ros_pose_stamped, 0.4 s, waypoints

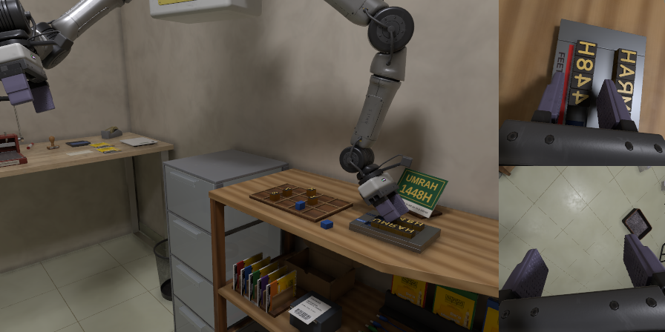R 517 -33 1203, 0 35 -94, 72 65 24, 94. L -26 587 906, 15 68 -72, 98 -21 0, 42. Camera 889 738 1260, -81 -53 -26, -55 84 0
right_pose: {position: {x: 0.5173, y: -0.0326, z: 1.2027}, orientation: {x: -0.385, y: -0.906, z: -0.164, w: 0.068}}
right_gripper: {position: 0.0940}
left_pose: {position: {x: -0.0256, y: 0.5871, z: 0.9059}, orientation: {x: -0.721, y: -0.582, z: -0.293, w: 0.234}}
left_gripper: {position: 0.0420}

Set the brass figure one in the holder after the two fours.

right_pose: {position: {x: 0.5173, y: -0.0324, z: 1.2027}, orientation: {x: -0.385, y: -0.906, z: -0.164, w: 0.068}}
left_pose: {position: {x: -0.0303, y: 0.5613, z: 0.9378}, orientation: {x: -0.723, y: -0.580, z: -0.294, w: 0.234}}
